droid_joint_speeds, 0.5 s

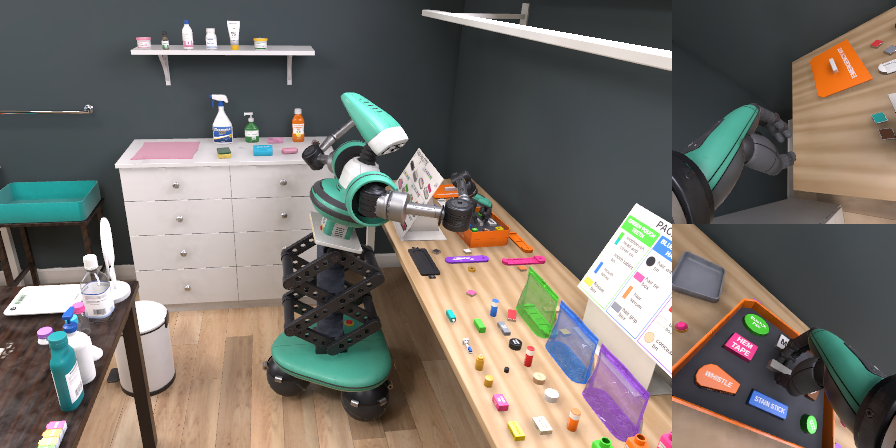R joints 103 27 -85 102 51 -82 72, 587 -4 61, 2 -1 -100, 100 5 2, 8, tips 14 36 124, 23 59 125, 6 59 125, -10 43 56, -22 41 51. L joints 129 128 -73 119 87 -91 11, 297 564 206, 1 0 -100, -92 -39 -1, 22, tips 15 -29 125, 24 -65 126, 7 -66 125, -10 -40 66, -21 -39 59. Torso joints 128. Base. Camera -271 -1919 953, 12 90 -42, 99 -12 2

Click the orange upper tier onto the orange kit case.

[-0.01, -0.01, 0.00, 0.00, -0.01, 0.00, 0.00, 1.00, 0.005, 0.007, -0.006, 0.000, -0.004, -0.002, 0.000, -0.002, -0.001, 0.000, 0.000, 0.000, 0.000, 0.000, 0.000, 0.00, -0.01, 0.00, 0.00, 0.00, 0.00, 0.00, 0.77, 0.000, 0.000, 0.000, 0.000, 0.000, 0.000, 0.000, 0.000, 0.000, 0.000, 0.000, 0.000, 0.000, 0.000, 0.000, -0.001, 0.000, 0.000, 0.000]
